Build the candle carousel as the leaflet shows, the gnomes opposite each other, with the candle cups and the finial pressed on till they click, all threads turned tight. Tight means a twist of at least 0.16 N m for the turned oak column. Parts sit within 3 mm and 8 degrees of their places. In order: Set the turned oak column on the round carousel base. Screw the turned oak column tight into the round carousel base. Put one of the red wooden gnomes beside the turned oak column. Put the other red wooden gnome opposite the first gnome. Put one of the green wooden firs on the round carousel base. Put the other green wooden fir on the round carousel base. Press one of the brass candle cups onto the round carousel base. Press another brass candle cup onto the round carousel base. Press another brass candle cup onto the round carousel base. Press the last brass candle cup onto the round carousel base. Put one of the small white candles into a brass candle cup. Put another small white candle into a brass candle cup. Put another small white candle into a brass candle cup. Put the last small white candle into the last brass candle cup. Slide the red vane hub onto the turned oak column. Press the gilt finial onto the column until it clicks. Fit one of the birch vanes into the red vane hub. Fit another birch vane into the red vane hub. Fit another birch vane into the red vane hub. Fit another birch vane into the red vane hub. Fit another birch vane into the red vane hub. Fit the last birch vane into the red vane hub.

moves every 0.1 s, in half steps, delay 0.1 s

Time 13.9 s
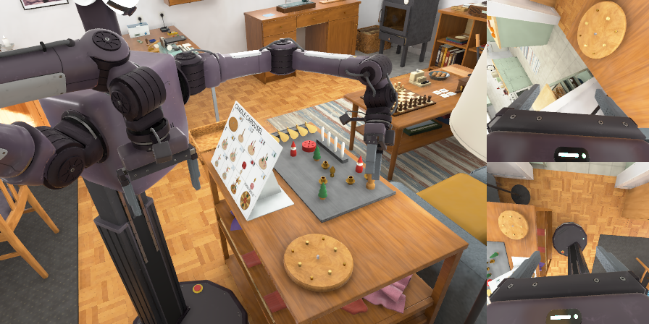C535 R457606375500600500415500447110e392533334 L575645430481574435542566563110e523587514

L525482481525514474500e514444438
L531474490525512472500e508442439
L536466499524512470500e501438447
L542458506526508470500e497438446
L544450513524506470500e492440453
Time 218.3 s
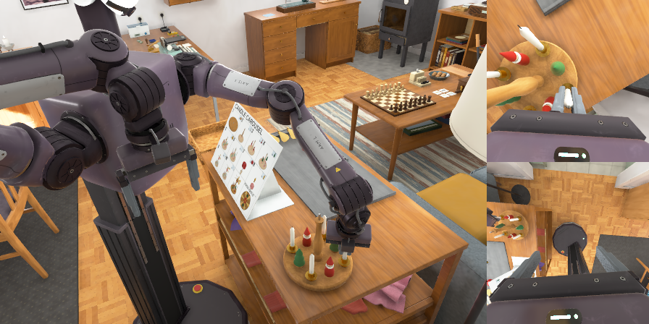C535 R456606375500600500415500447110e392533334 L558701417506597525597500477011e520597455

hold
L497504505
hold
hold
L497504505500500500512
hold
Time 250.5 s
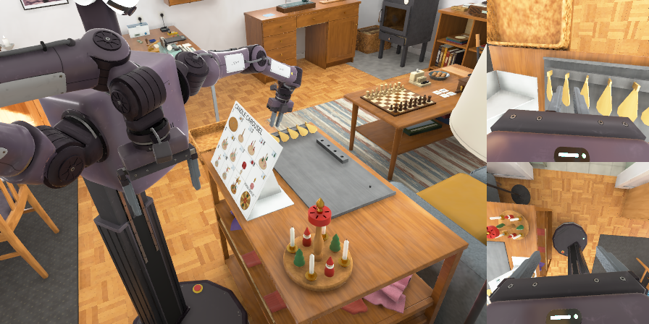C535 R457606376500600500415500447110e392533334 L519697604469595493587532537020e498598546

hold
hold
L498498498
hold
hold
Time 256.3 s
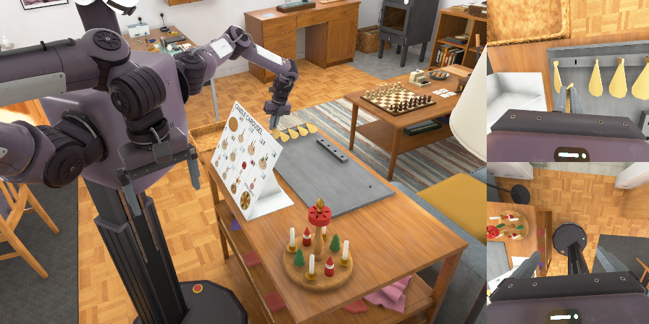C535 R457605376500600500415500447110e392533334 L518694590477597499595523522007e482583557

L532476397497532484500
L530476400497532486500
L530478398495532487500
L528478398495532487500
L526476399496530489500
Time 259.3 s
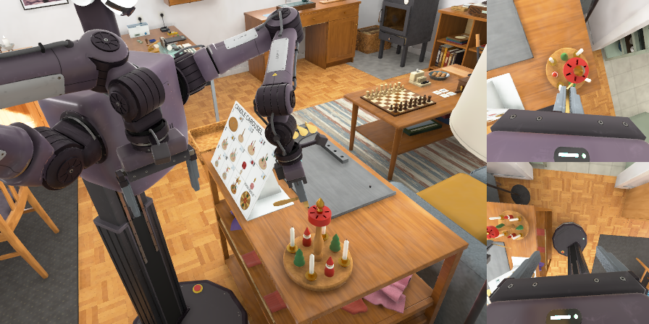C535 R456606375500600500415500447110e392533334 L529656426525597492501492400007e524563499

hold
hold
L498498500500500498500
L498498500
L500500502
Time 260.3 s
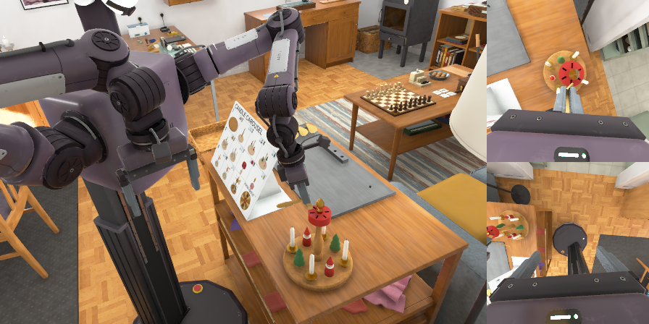C535 R457606375500600500415500447110e392533334 L531657425527596491497492400007e525563498

L502510502
L498508502
L498508502
hold
L498502500504498499500
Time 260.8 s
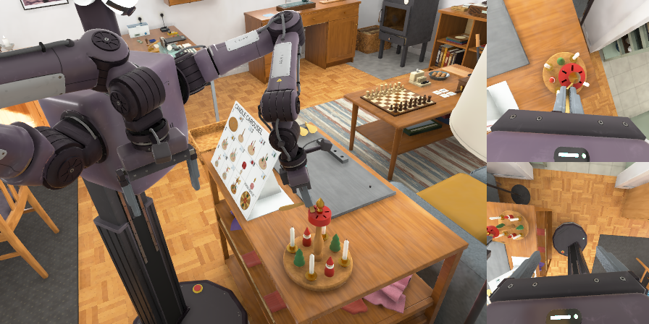C535 R457606375500600500415500447110e392533334 L533660425527596491496492400007e525565498

L496500501515496501500
L495500497525496503500e501482424
L496500493532494506500e489464400
L498500492535492509500e480462394
L499498494533492512500e475476399
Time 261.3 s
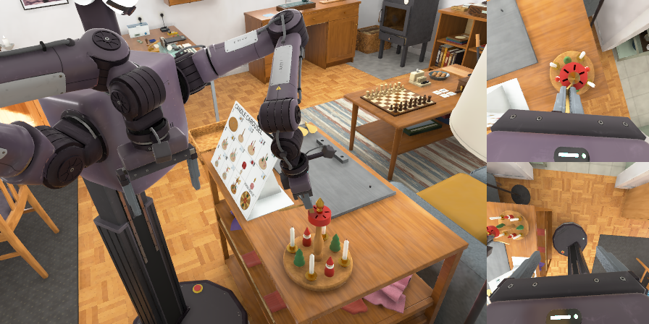C535 R457606375500600500415500447110e392533334 L532661425525597509500509400007e524560483

L502498498529494512500e476488413
L502502500521498512500e481496437
L502502500512500508500
L500500502505500503500
hold
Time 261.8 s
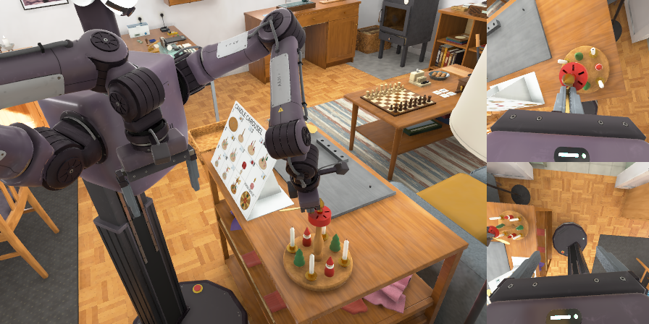C535 R456606375500600500415500447110e392533334 L533661423514594532502532405007e519557463

hold
hold
hold
hold
L499500504
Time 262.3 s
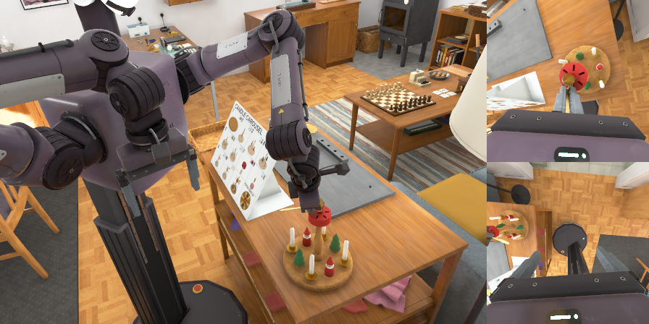C535 R456606375500600500415500447110e392533334 L533661423514594533501533406007e519557463

L499500506
hold
hold
L500500502
L500504502500500502500
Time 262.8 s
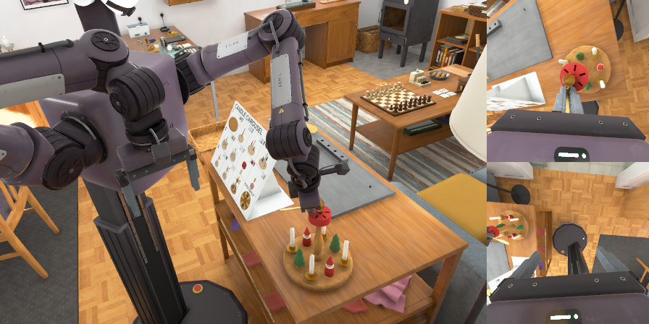C535 R456606375500600500415500447110e392533334 L533661424514594533501533406007e519557463

L500510502499500504500
L500514502
L501514504
hold
hold
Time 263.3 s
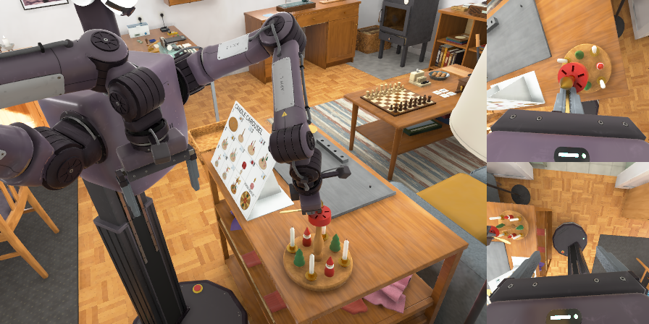C535 R456606375500600500415500447110e392533334 L533664424512594532501533405007e520559463

hold
L503504504500500500507
hold
hold
hold
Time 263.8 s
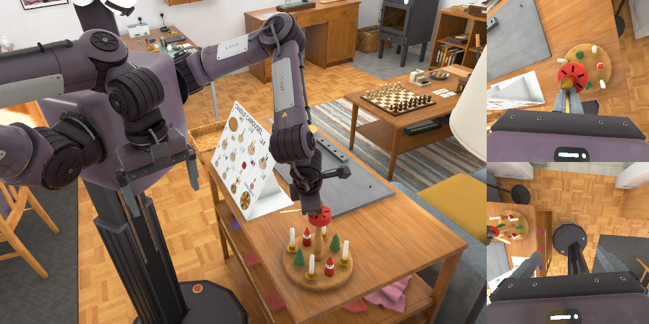C535 R456606375500600500415500447110e392533334 L533664423511594533501533405007e520559463

hold
hold
L498496502
L495478497e490484492
L494456491500498500506e481464490
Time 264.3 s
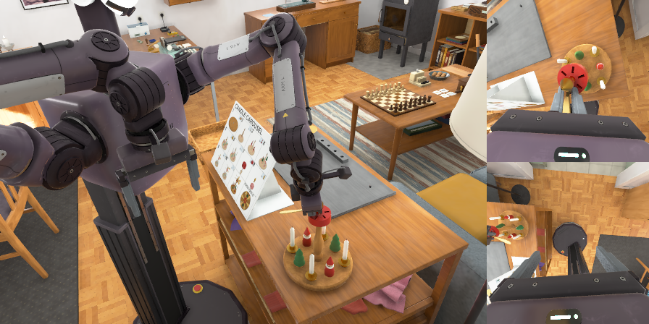C535 R457606375500600500415500447110e392533334 L533664423511594533501533405014e520559463

L491440498496492501500e477446505
L489438517492486502500e485448534
L495466554488478502500e508474578
L502500587484472503500e523498612
L505520603482470504500e527520629
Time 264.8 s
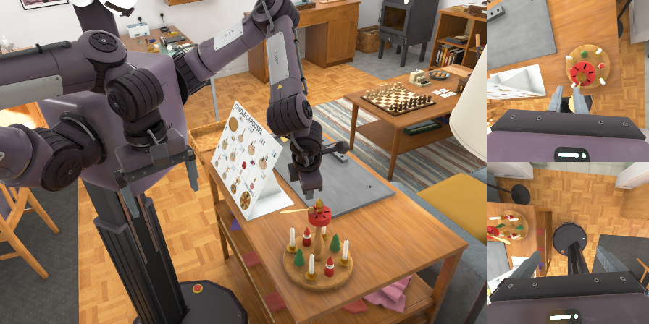C535 R456606375500600500415500447110e392533334 L532652429506596527513526404020e517547472

L505526603484470503500e517530631
L502528600486470501500e502532626
L502524596485470499500
L502524598485470499500
L504524597487470499500e465562628
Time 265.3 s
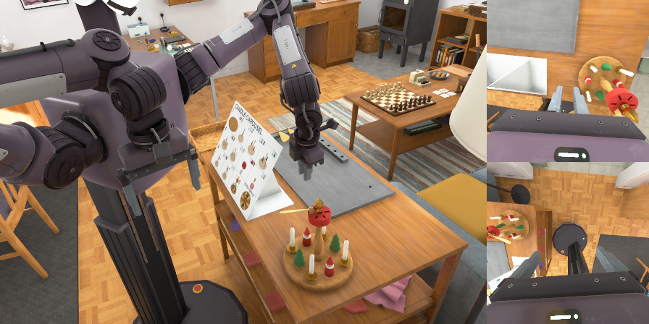C535 R457606375500600500415500447110e392533334 L534659458499599512541511409020e519555509

L504526597489470498500e454578624
L506526599489470498500e439586617
L506526599491470498500e430586596
L504526599495468497500e425582581
L502524598497468496500e423568563
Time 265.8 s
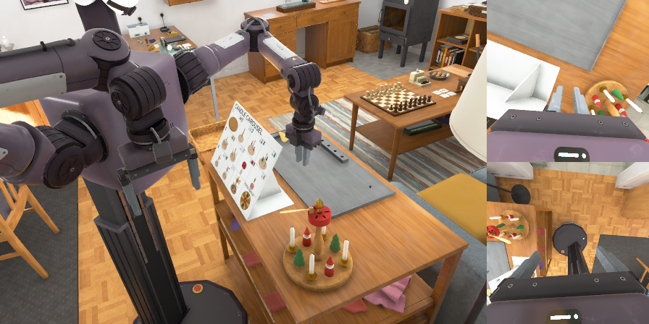C535 R457606376500600500415500447110e392533334 L536667485499600501565501424020e503576543

L500524600500470498500e429548550
Re506496499 L496526601502470500500e434528536
L492526600502470500500e437512531
L486524599502470500500e436500528
L482524598502470500500e439490523
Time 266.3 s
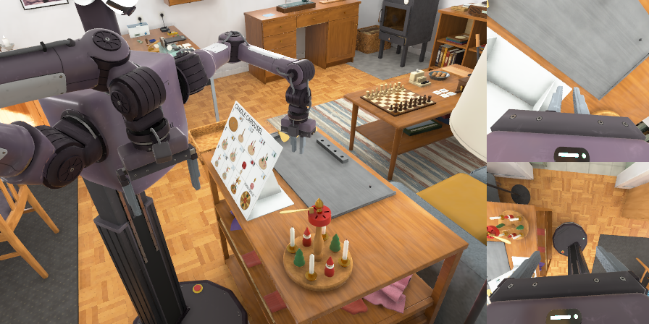C535 R457606376500600500415500447110e392533334 L535674513500600500585500447020e482589557

Re502498500 L475524595500470500500e442478518
L469524594500470500500e446476515
L467524597502470502500
L467524595505470505500
L464524593506470509500
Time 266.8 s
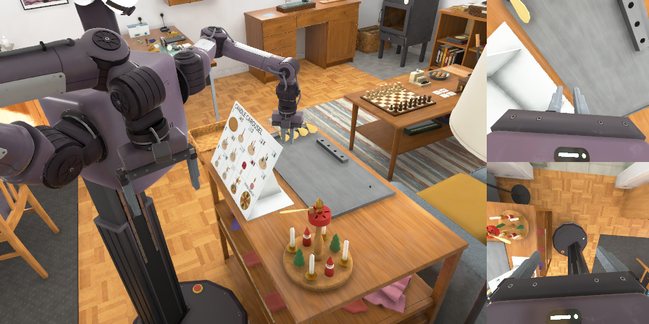C535 R457606376500600500415500447110e392533334 L528682541498600501597502474020e466585562

L463526596504468509500
L463526596502470512500e496502503
L462524594503470514500
L464522593503470514500
L462522594503470514500
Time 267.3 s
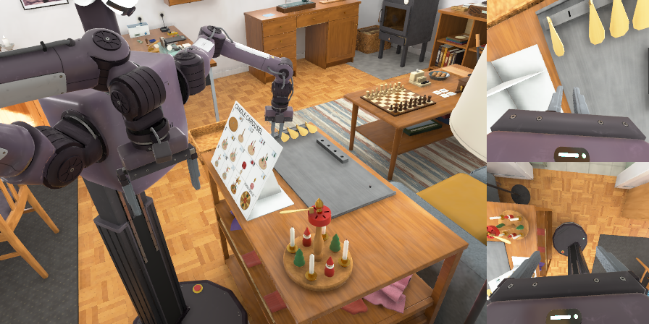C535 R457606376500600500415500447110e392533334 L518689568486599502599514504020e464584562

L460524592501470516500
L462524592501470516500
L467522585501472514500
L469518578500476512500
L478512560500482510500
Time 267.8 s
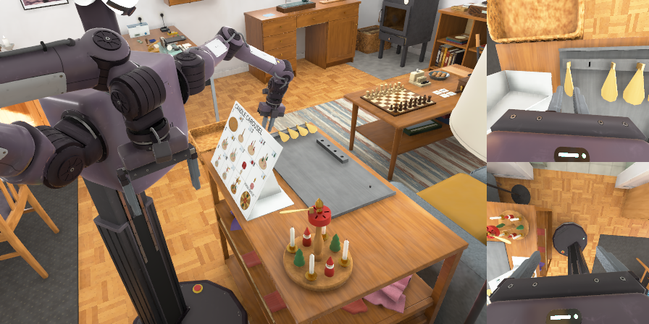C535 R457606376500600500415500447110e392533334 L509696593472596496591528531020e478586558

L484506540500486508500
L490502519
L493498506
hold
hold
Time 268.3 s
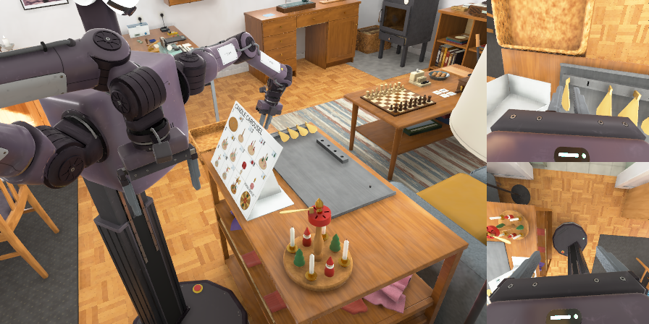C535 R457606376500600500415500447110e392533334 L506698601467594493586533538020e490589553

hold
hold
L499498496
L497498495
L495496495
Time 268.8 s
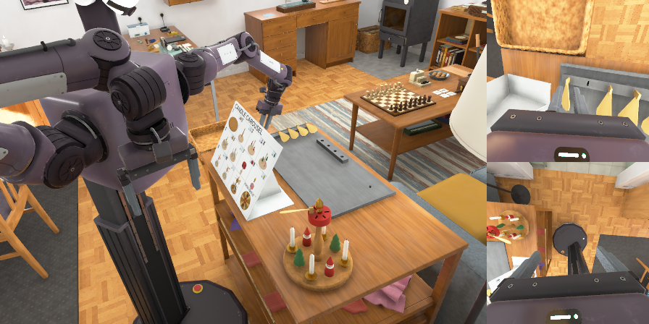C535 R457606376500600500415500447110e392533334 L506698600467594493587533538020e490589553

hold
hold
hold
L493516497
L487534495500498500500
L480542494
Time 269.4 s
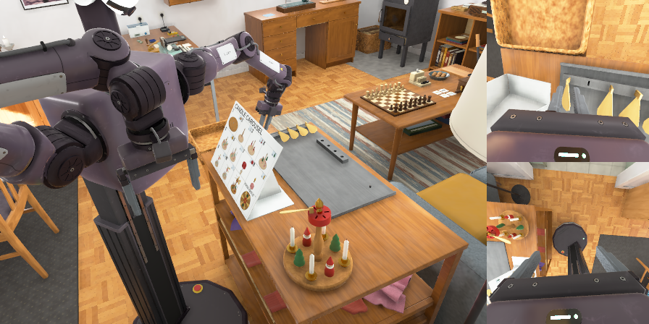C535 R457606376500600500415500447110e392533334 L506700600468594493587533538020e490589553

L480542494500500498500
L485532497
L489520496
L495508497
L498500498
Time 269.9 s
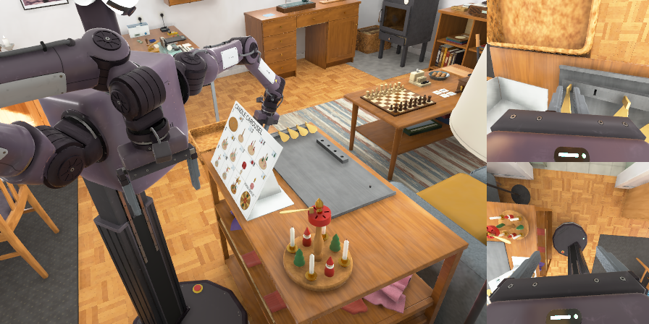C535 R457606376500600500415500447110e392533334 L502710599468594492586533538020e492591552

hold
L498498498500500500497
hold
hold
hold
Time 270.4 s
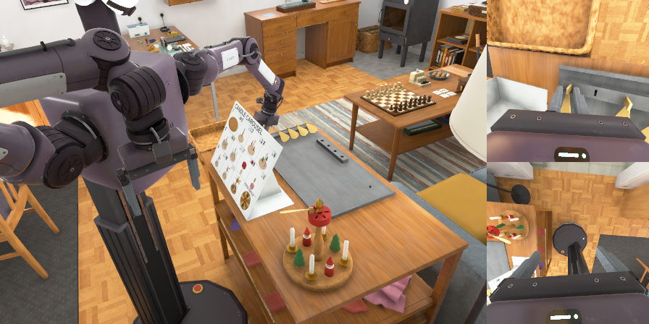C535 R457606376500600500415500447110e392533334 L502710599468594492586533538018e492591552

L496496501500500500497
hold
L498498498500500500497
hold
L498498498502500500497
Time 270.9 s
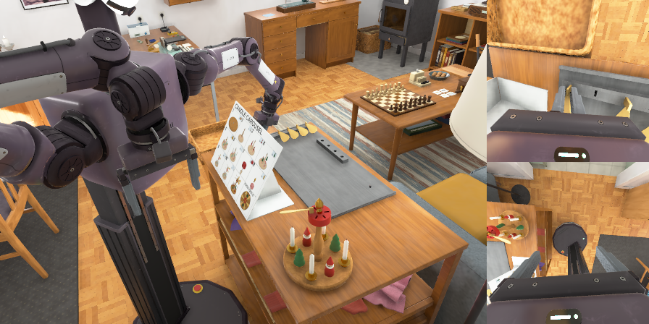C535 R457606376500600500415500447110e392533334 L502710599467594492586533538011e492592551

hold
hold
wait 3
L496496499
hold
hold
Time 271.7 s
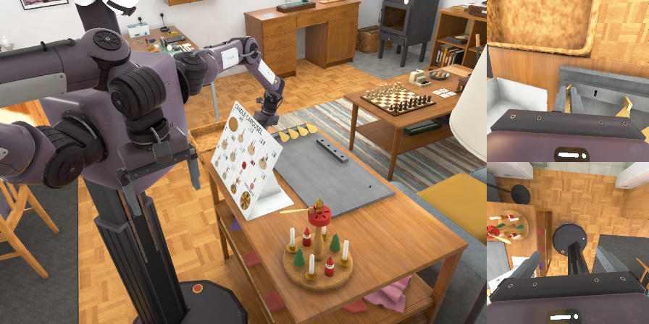C535 R457606376500600500415500447110e392533334 L502710599468594493586532539008e492591552

L496490499
L496482499
L498472498
L498468498
L498478498
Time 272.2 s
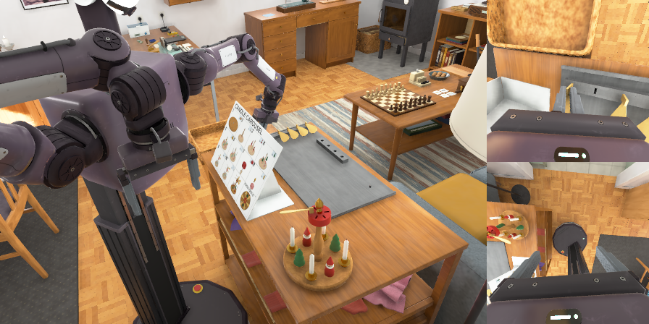C535 R457606376500600500415500447110e392533334 L502706599468594493586532539008e490590553

hold
hold
hold
L498490498500500498500
L497482496499504496500
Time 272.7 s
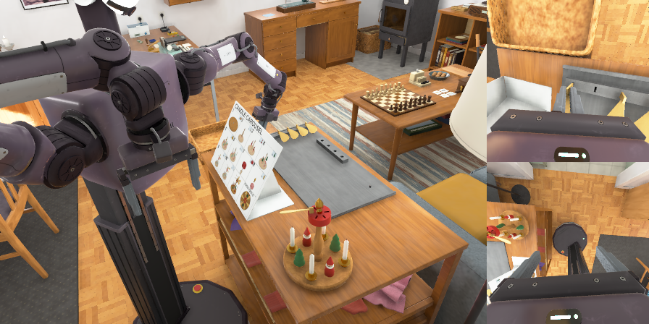C535 R457606376500600500415500447110e392533334 L502704599468594493586533538008e488589554

L501476494501510494500e474478514
L506474489502518489500e461466516
L510472478501524487500e449464521
L518472468501530484500
L524474460498532482500
